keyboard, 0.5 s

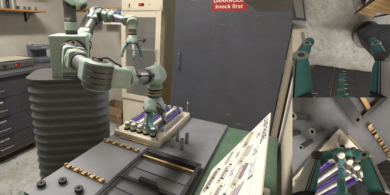R 39 433 902, 0 100 0, -97 0 25, 14, tips 0 -14 146, 13 8 145, -14 8 146. L -97 218 1667, 0 100 0, 19 0 -98, 142, tips 0 82 147, 71 -41 147, -71 -41 147. Base. Camera 1359, 1 30 95, 100 -2 0

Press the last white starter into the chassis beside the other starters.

R> a1 f10 x1 L> a1
